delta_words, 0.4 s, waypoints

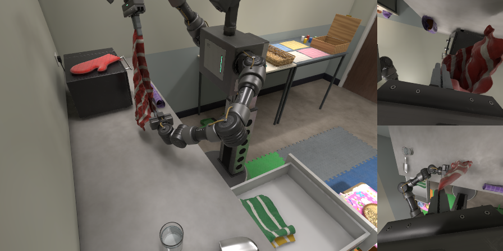R -209 284 976, 17 91 -37, -62 39 68, 2. L -170 681 959, -38 7 92, -93 0 -38, 2. Camera 1739, 0 63 78, 100 0 0

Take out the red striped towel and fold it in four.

R left 1 down 2 away 5 tipaway 3 cw 14 tipright 5 close 2 L right 7 up 9 near 11 tipaway 0 close 2
